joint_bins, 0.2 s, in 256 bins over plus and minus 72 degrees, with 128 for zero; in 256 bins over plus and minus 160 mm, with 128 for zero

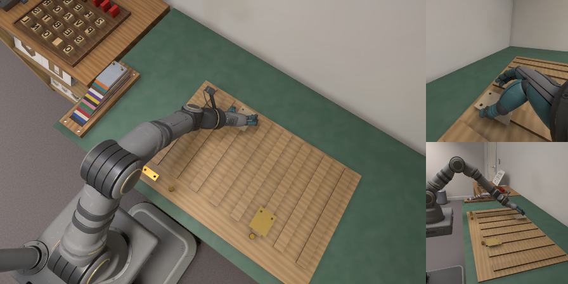R joints -2 40 0 97 78 -38 4, 650 -84 901, 72 2 -69, 13 -99 10, 66, tips 13 0 104, 18 78 105, 3 78 106. Torso joints 512. Base. Camera 246 -202 1702, 30 17 -94, 57 -82 4

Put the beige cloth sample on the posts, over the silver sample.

128 128 128 128 128 128 128 208 128 128 128 128 128 128 128 128 128 128 128 128 128
